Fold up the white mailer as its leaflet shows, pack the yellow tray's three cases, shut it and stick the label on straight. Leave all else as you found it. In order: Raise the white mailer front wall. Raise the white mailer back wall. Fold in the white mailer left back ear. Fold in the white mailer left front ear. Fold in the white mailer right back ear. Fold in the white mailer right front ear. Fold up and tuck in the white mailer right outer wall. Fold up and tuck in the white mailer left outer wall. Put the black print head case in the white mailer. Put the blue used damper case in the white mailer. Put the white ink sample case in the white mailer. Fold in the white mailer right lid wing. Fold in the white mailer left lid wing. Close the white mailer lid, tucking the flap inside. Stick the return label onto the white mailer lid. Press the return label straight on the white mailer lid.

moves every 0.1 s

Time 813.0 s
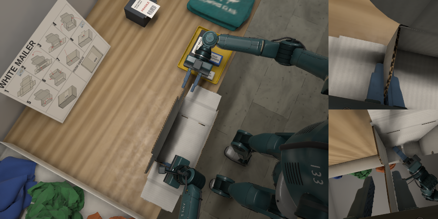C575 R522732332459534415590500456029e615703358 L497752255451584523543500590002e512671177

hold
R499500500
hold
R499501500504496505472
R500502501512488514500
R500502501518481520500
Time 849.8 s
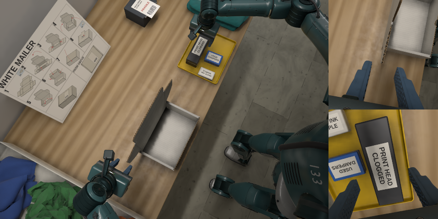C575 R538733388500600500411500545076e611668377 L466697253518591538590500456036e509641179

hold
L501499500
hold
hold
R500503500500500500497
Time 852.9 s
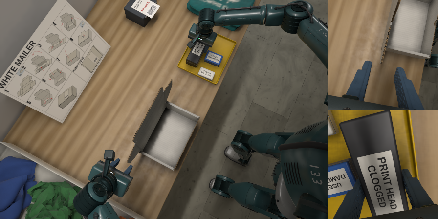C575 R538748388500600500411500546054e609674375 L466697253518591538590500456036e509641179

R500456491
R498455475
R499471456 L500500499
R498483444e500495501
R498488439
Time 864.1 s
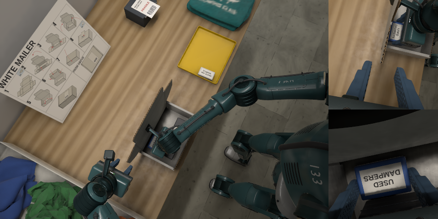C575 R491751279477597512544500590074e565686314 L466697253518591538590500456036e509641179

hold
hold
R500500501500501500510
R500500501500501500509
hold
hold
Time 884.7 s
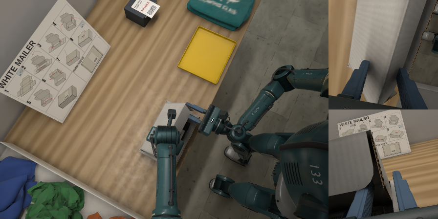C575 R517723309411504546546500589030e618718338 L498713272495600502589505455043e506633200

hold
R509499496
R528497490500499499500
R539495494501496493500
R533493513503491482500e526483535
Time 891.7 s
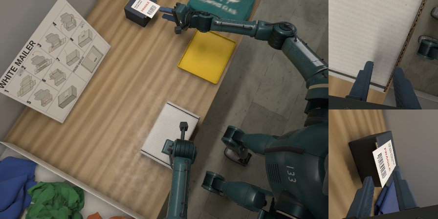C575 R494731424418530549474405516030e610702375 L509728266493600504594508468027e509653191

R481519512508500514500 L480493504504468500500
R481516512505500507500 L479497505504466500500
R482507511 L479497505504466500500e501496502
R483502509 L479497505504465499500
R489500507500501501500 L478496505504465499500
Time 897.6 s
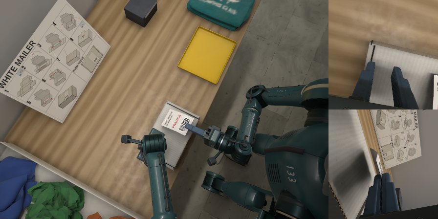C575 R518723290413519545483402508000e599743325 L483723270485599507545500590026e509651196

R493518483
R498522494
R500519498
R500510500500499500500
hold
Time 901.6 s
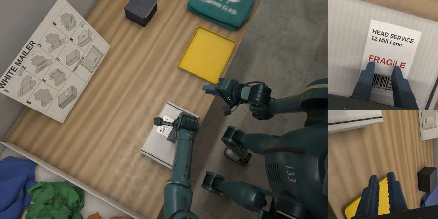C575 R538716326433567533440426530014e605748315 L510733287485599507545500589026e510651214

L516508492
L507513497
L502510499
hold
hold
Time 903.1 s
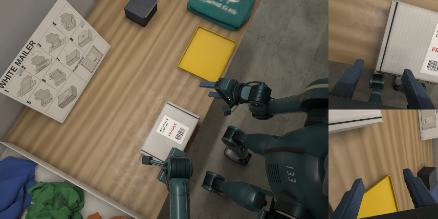C575 R538716326433567533440426530060e605748315 L500717252485599508544499590060e515646177

L478489452e518508452
L487494469e512505472
L495497488
R500501501
hold
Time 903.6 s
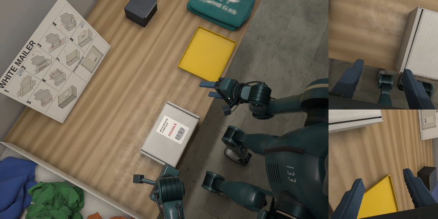C575 R538716326433567533440426530060e605748315 L495714241485599508544500590060e520649164

hold
hold
hold
hold
hold
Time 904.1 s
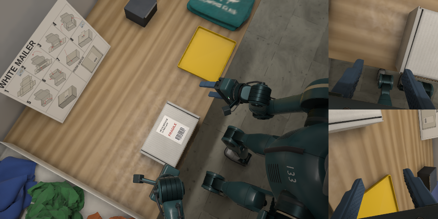C575 R538716326433567533440426530060e605748315 L495714241485599507544500590060e520649164

hold
hold
hold
hold
hold
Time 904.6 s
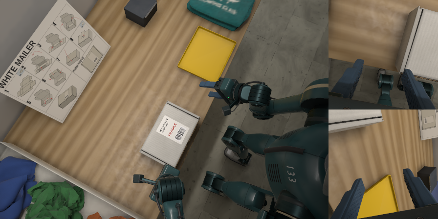C575 R538716326433567533440426530060e605748315 L495714241485599507544500590060e520649164

done
